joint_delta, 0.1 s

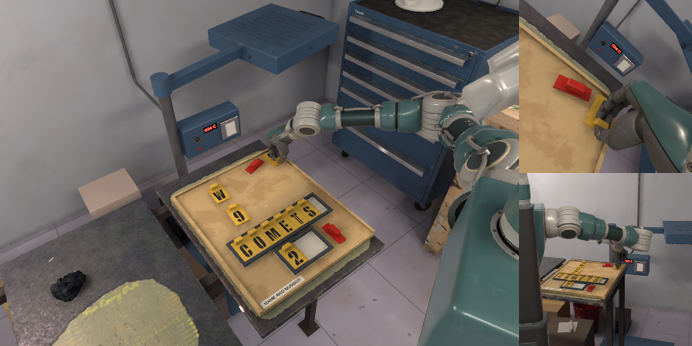R joints 40 66 -53 84 46 -50 47, 580 -448 41, 0 -1 -100, 93 -37 0, 10, tips 15 33 125, 24 58 126, 6 57 126, -10 40 66, -21 39 59. Torso joints 719. Camera 172 328 808, 38 -62 -69, -87 -50 -4

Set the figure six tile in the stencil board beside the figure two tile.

R506510504513512490490490t500505498i500498498m500497498r500500500l501500500
